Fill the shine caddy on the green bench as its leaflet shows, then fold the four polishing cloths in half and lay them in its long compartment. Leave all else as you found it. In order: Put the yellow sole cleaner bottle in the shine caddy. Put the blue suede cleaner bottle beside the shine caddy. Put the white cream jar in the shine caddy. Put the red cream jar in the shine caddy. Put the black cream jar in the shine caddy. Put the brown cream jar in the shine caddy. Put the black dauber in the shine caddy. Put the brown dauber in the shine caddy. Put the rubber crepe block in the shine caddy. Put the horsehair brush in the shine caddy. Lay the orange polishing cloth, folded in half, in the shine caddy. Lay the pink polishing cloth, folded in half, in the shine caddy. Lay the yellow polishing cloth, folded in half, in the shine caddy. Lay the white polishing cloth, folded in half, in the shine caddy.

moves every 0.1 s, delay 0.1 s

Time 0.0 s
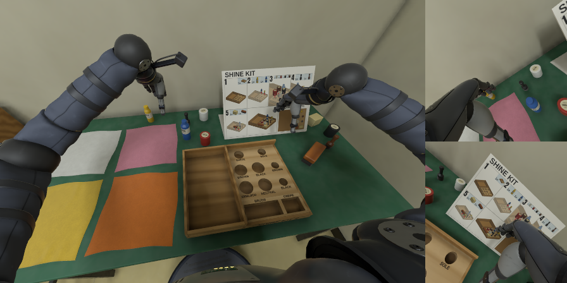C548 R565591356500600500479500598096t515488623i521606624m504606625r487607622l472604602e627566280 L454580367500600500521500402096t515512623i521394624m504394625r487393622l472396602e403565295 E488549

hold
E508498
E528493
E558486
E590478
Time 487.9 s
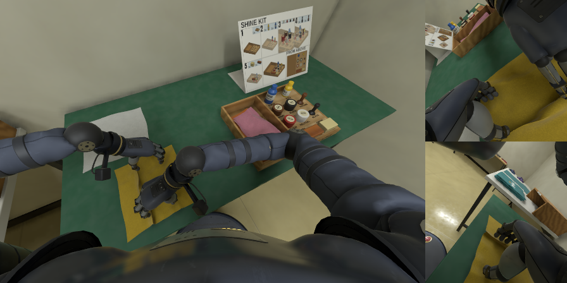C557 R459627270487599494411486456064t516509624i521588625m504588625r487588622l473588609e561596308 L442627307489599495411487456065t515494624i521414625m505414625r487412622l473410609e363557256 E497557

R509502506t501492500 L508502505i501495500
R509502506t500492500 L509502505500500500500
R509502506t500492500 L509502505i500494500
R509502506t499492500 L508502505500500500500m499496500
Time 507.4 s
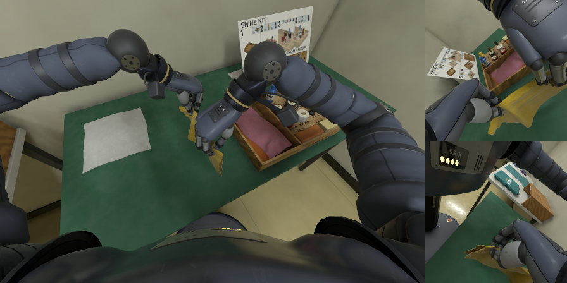C557 R500588299500600499410500456000t516544622i522557625m505554624r487552622l472553609e592572310 L484588334500600500410500456000t517460626i525448626m504452625r488453621l472451610e387545296 E497557

hold
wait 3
R510497505 L510497505502501501500
R521494510 L521494510503501502500
R527493513 L527493512503500502500
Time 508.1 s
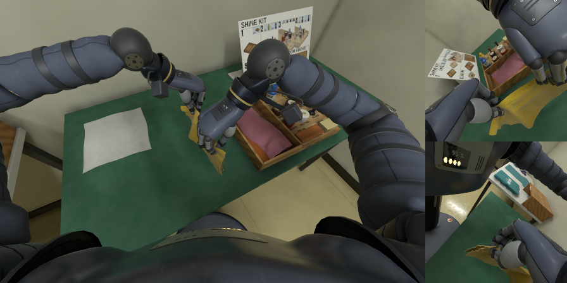C557 R504586301500600499410500456000t516544622i522557625m505554624r487552622l472553609e596571308 L488586336499600502410500457000t517460626i525448626m504452625r488453621l472451610e392544299 E497557

R527494513 L527494512504499502500
R524494513 L525494512504500502500
R523494512 L523494512504500502500
R524495513 L524495513504500501500
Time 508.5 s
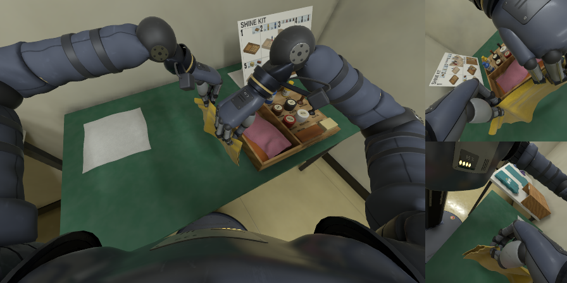C557 R515584307500600499410499456000t516544622i522557625m505554624r487552622l472553609e604570303 L498584342496600508410500457000t517460626i525448626m504452625r488453621l472451610e402542306 E497557

R526497513e518494487 L526497512503500501500e525493512
R525498512 L526498512503500501500
R525498512 L525498512503500501500
R525499512 L525499512503500501500
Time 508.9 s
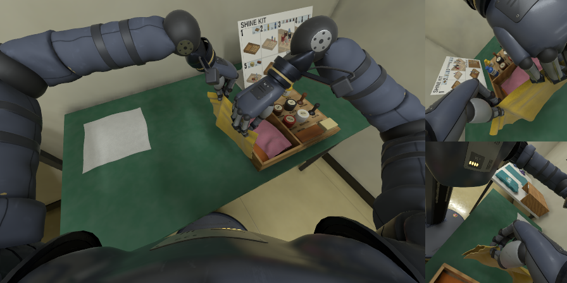C557 R524583311500600499410499456000t516544622i522557625m505554624r487552622l472553609e609568298 L508583346494599511410500457000t517460626i525448626m504452625r488453621l472451610e410540310 E497557

R525500513 L525500512504500502500
R526501513 L526500512504500502500
R527501513 L527500512504500501500
R527501513 L527501512503500501500e528495505
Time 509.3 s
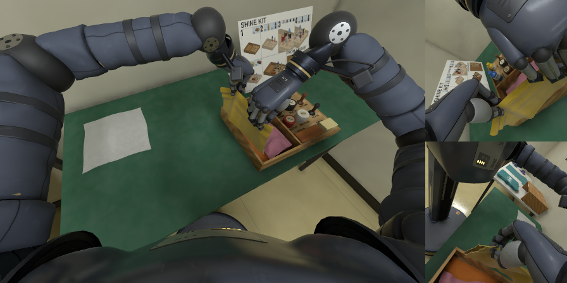C557 R537583318500600499410499456000t516544622i522557625m505554624r487552622l472553609e616567292 L521583352492598517410500457000t517460626i525448626m504452625r488453621l472451610e425539314 E497557

R526501513 L526502512503500501500e528496504
R525501512 L526501512503500501500
R524501511 L525501511503500501500
R523501511 L523502511
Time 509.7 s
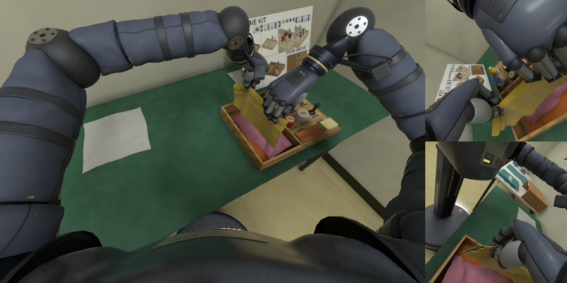C557 R548583323500600499410499456000t516544622i522557625m505554624r487552622l472553609e620566287 L532583358490597521410500457000t517460626i525448626m504452625r488453621l472451610e438538316 E497557

R521502511 L521502510502500500500
R520503510 L520502510
R519503509 L519503509
R519503509e505496494 L519504509500500500500
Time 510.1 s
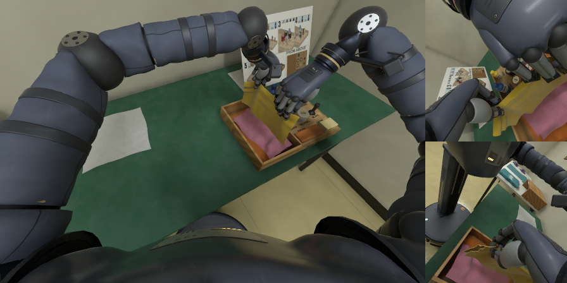C557 R557584327500600499410499456000t516544622i522557625m505554624r487552622l472553609e622566285 L541584362490597522410500457000t517460626i525448626m504452625r488453621l472451610e448540316 E497557

R519504509 L519504509
R517505508 L517505508
R515506507 L515506507
R512506506 L512506506
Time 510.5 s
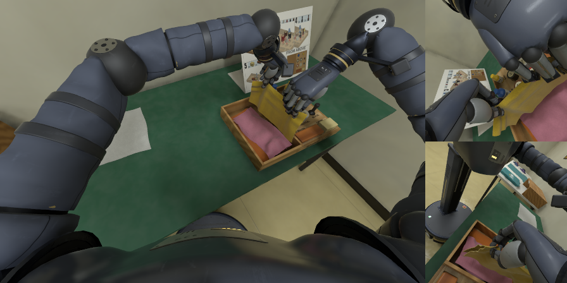C557 R565587331500600499410499456000t516544622i522557625m505554624r487552622l472553609e623565283 L548587366489597522410500457000t517460626i525448626m504452625r488453621l472451610e458542315 E497557

R509507505 L509506505
R506507503 L507506503
R505507502 L505507503
R503507502501501500500 L503508502
